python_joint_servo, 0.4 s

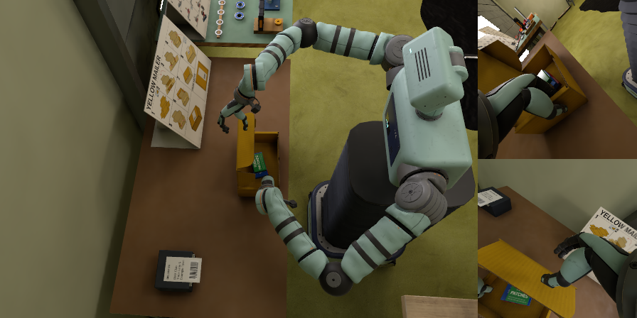R joints 88 39 -55 86 100 -95 97, 570 -20 1073, -21 30 -93, 98 3 -21, 46, tips 12 10 104, 17 69 105, 3 69 105. L joints 53 52 -54 102 104 -67 -15, 456 110 866, 0 0 -100, -14 99 0, 4, tips 13 -31 104, 17 -46 105, 4 -48 105. Torso joints 253. Base. Camera 478 605 2183, 6 -42 -90, -100 -6 -4
right.servo_j([1.529, 0.687, -0.967, 1.494, 1.747, -1.666, 1.698])
right.gripper.move(0.046)
right.move_thumb(0.012, 0.010, 0.104)
right.move_index(0.017, 0.069, 0.105)
right.move_middle(0.003, 0.069, 0.105)
left.servo_j([0.926, 0.909, -0.940, 1.786, 1.818, -1.164, -0.254])
left.gripper.move(0.004)
left.move_thumb(0.013, -0.031, 0.104)
left.move_index(0.017, -0.046, 0.105)
left.move_middle(0.004, -0.048, 0.105)
torso.move(0.253)
base.move(0.000, 0.000, 0.000)

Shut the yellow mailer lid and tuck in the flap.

right.servo_j([1.533, 0.652, -0.955, 1.364, 1.857, -1.685, 1.628])
right.gripper.move(0.047)
right.move_index(0.018, 0.069, 0.105)
right.move_middle(0.004, 0.069, 0.105)
left.servo_j([0.924, 0.908, -0.941, 1.785, 1.816, -1.162, -0.254])
left.gripper.move(0.000)
left.move_thumb(0.017, -0.058, 0.090)
left.move_index(0.017, -0.027, 0.095)
left.move_middle(0.004, -0.038, 0.100)
